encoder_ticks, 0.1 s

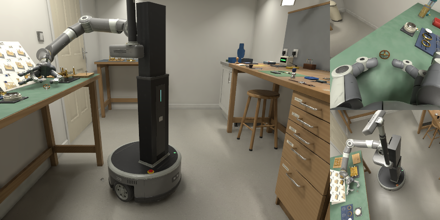R joints -11 81 54 87 -12 57 -49, 268 557 914, -73 46 -50, 43 88 18, 34, tips 0 -30 158, 30 124 157, 0 28 160, -30 124 157. Torso joints 843. Base. Camera -1003 1206 1130, 53 -79 -30, -83 -55 0
1928,2964,2660,3037,1906,2693,1493,34,0,-30,158,30,124,157,0,28,160,-30,124,157,843,0,0,2048

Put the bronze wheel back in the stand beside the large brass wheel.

1921,2969,2659,3037,1909,2683,1497,35,0,-30,159,30,124,158,0,27,160,-30,125,157,843,0,0,2048
